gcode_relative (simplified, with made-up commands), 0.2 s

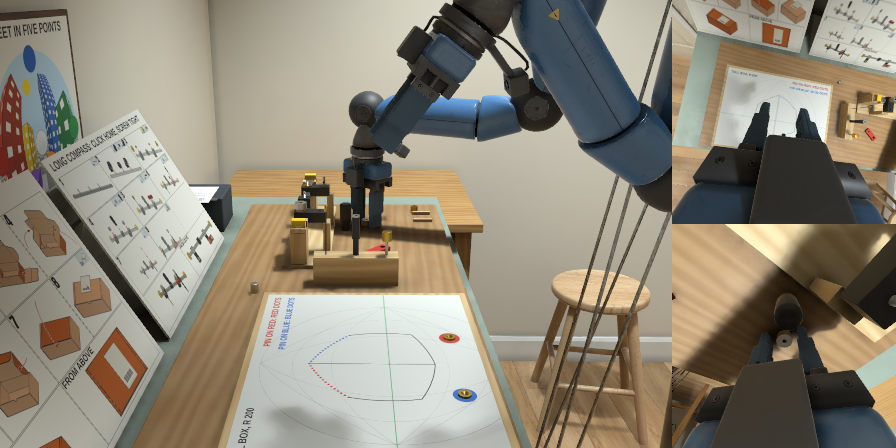R 470 -321 28, 0 0 -100, 71 -71 0, 37. L 458 257 320, 59 0 -81, 0 -100 0, 40. Base. Camera 491 1032 475, 3 -95 -32, -100 -3 -1

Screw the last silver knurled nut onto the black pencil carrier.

T1 G91 G1 X0.0 Y0.0 Z0.0 A0.0 B0.0 C0.0 S0.0
